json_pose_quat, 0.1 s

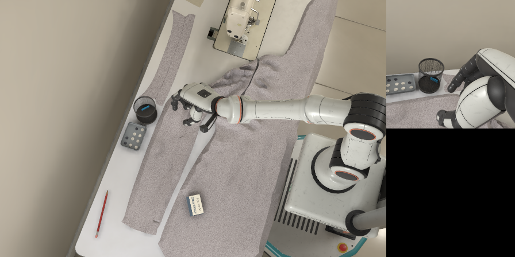R 640 -6 129, 29 26 -92, 82 -57 9, 26, tips 22 34 177, 21 99 178, 9 62 105, -14 57 94, -31 55 85. Camera 434 474 1716, 9 -27 -96, -95 -32 0
{"arm": {"position": [0.640, -0.006, 0.129], "rotation": [0.048, -0.865, -0.461, -0.191], "gripper": 0.026, "thumb": [0.022, 0.034, 0.177], "index": [0.021, 0.099, 0.178], "middle": [0.009, 0.062, 0.105], "ring": [-0.014, 0.057, 0.094], "little": [-0.031, 0.055, 0.085]}}

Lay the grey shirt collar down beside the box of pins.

{"arm": {"position": [0.665, -0.054, 0.131], "rotation": [0.020, -0.842, -0.516, -0.156], "little": [-0.030, 0.055, 0.084]}}
